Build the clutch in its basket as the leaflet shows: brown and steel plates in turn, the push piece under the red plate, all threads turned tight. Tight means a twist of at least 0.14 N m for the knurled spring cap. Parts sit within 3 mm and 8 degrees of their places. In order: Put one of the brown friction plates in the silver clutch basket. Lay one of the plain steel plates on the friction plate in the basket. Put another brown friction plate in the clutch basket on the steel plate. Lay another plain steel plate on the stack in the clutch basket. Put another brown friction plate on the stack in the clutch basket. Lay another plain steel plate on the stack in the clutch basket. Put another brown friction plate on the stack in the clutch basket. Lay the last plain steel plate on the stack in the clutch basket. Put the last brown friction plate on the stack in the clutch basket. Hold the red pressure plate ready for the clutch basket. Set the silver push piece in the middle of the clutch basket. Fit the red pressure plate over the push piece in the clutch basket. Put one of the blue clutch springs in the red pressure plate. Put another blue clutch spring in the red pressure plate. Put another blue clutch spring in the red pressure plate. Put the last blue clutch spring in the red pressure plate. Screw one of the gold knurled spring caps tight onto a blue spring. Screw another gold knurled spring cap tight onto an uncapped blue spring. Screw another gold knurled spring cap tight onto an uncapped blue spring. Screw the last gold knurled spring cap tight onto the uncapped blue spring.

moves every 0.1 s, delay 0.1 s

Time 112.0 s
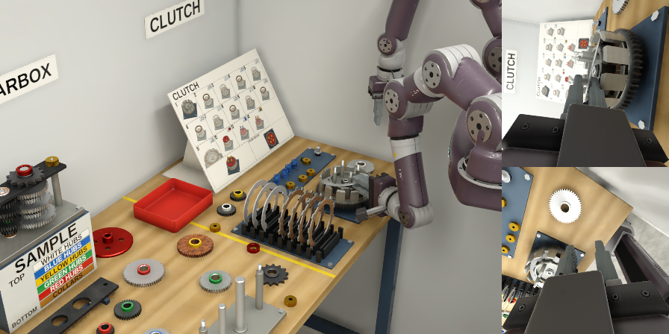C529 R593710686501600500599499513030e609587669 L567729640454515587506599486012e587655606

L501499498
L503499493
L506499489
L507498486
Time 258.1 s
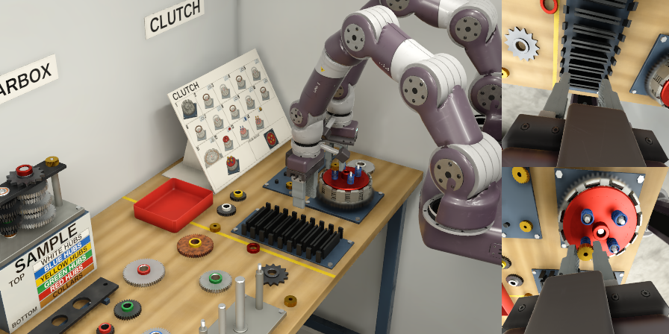C529 R556724650501600500591499459024e585605635 L531720602501600499554500584045e557606572

R501500500500553501500
R501500500500553500500
R501500500500553500500
R501500500501552500500
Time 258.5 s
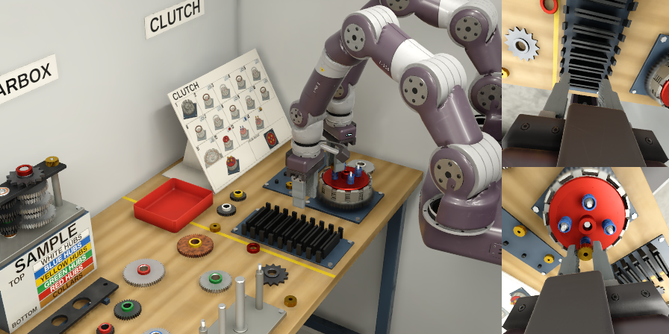C529 R556724650501600500537500407024e585605635 L531720602501600499554500584045e557606572

R501499500501550500500
R501499500500534500500
hold
hold
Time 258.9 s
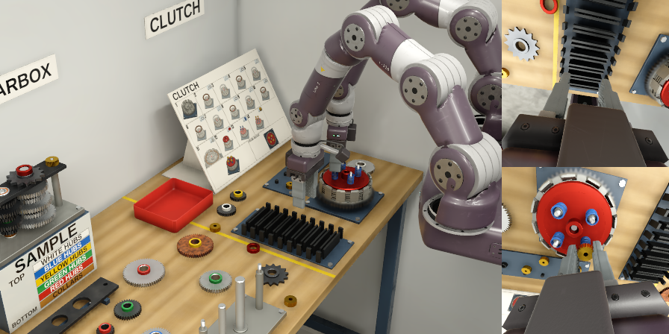C529 R556724650501600500480500402024e585605635 L531720602501600499554500584045e557606572

hold
R501499500500500500510
R501499500501500500508
hold
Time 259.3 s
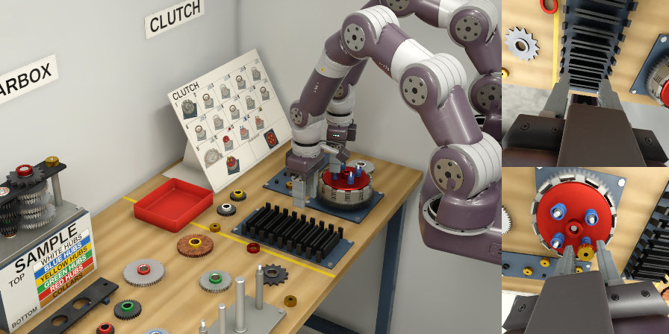C529 R556724650501600500479500402033e585605635 L531720602501600499554500584045e557606572

hold
R500499498500489500500
R500499499500468500500
R501499499500451500500
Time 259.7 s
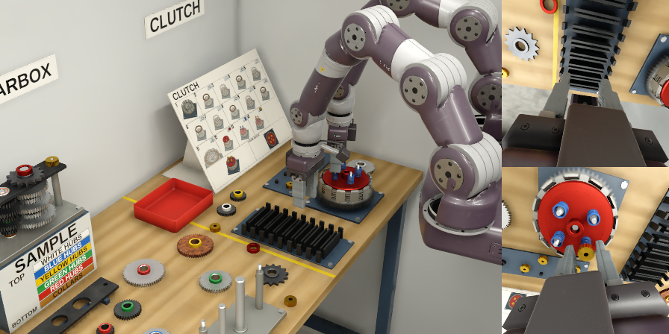C529 R556724650501600501491501400032e585605635 L531720602501600499554500584045e557606572

R501499499500443500500
R501499499500443500500
R501499499500443500500
R501500499500443500500
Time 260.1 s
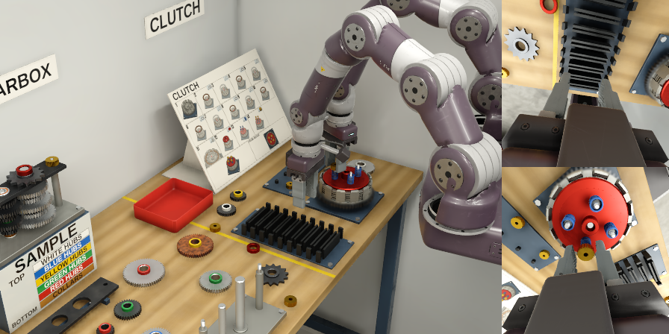C529 R556724650500600500565500424032e585605635 L531720602501600499554500584045e557606572

R500500499500442500500
R500499499500443500500
R501499499500443499500
R501499499500444499500
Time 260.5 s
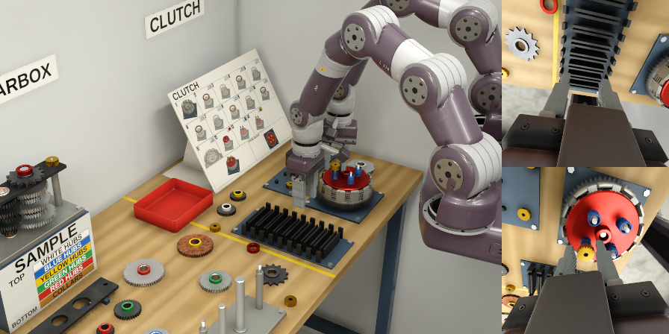C529 R556725650500600500600500497032e585605635 L531720602501600499554500584045e557606572

R501499499500443500500
R501499499500443500500
R501499499500443500500
R500499499500443500500
